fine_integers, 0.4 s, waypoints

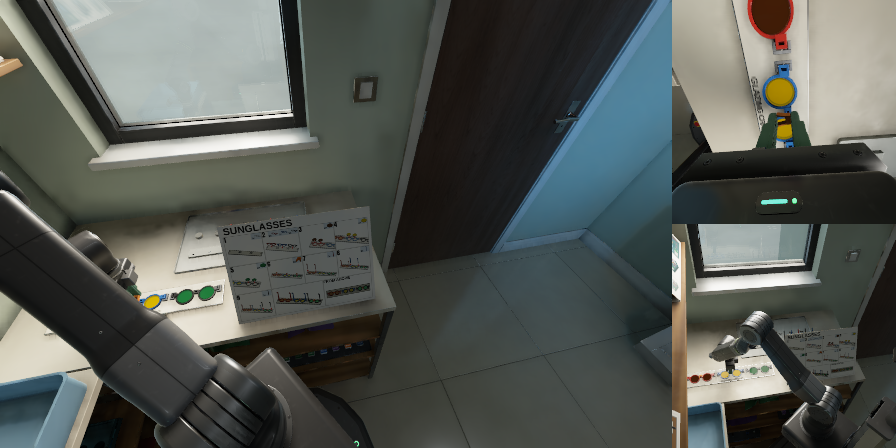R 607 63 49, 0 0 -100, 82 -57 0, 19. Base. Head -46 45. Camera -111 -58 777, 49 -51 -71, -72 -69 0
60735,6339,4948,-27812,-14578,-63,1878,0,0,0,-8059,7893

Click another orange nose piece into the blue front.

60730,6277,4490,-27817,-14572,-60,0,2,3,2,-8059,7893
